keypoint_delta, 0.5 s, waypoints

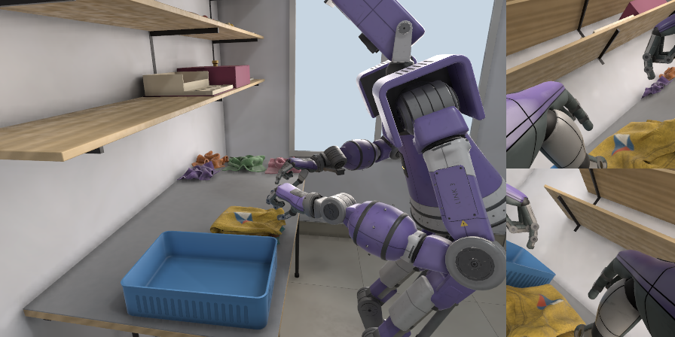R 92 420 1058, -65 72 -22, -68 -69 -23, 24, tips 15 20 124, 15 74 125, 6 44 74, -10 40 66. L 51 420 874, -51 72 46, 53 69 -49, 24, tips 15 -20 124, 15 -74 125, 7 -43 74, -10 -40 66. Base. Camera 569, -1 32 95, 100 3 0

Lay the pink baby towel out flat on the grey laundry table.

R344391533623541540598581521t500500500i500500500m500500500r500500500 L344390533597541411582582440t500500500i499500500m500500500r500500500
